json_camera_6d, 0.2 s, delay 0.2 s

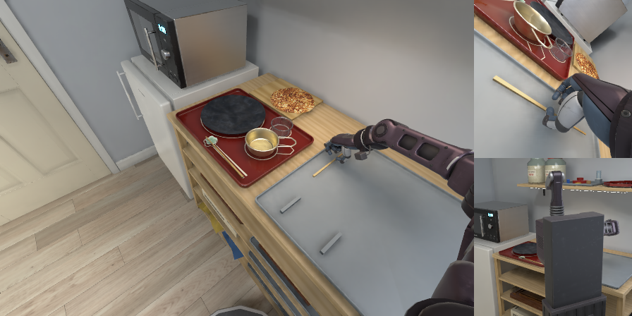R 328 -2 717, 0 66 75, -53 -64 56, 8, tips 14 25 91, 15 54 92, 5 36 62, -8 34 56, -17 33 50. Base. Head -10 48. Camera 1383, 0 -66 -75
{"arm": {"position": [0.328, -0.002, 0.717], "rotation": [-0.848, 0.400, -0.349, -0.531, -0.636, 0.560], "gripper": 0.008, "thumb": [0.014, 0.025, 0.091], "index": [0.015, 0.054, 0.092], "middle": [0.005, 0.036, 0.062], "ring": [-0.008, 0.034, 0.056], "little": [-0.017, 0.033, 0.050]}, "base": [0.000, 0.000, 0.000], "head": [-0.175, 0.846]}

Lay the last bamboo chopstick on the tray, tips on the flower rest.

{"arm": {"position": [0.328, 0.015, 0.736], "rotation": [-0.848, 0.399, -0.349, -0.530, -0.637, 0.560], "gripper": 0.008, "thumb": [0.014, 0.025, 0.090], "index": [0.015, 0.055, 0.092], "middle": [0.005, 0.036, 0.063], "ring": [-0.008, 0.034, 0.056], "little": [-0.018, 0.033, 0.050]}, "base": [0.000, 0.000, 0.000], "head": [-0.175, 0.846]}
